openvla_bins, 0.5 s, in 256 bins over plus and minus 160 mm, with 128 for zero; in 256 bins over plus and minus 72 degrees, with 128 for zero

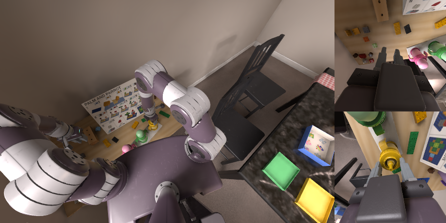R -104 62 862, 0 44 90, -66 -67 34, 53. L -486 161 696, 1 47 88, 95 -28 14, 24. Base. Camera 937, 0 -46 -89

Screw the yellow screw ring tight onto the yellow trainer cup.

128 129 131 128 114 99 49 128 128 128 128 128 128 64 128 128 128
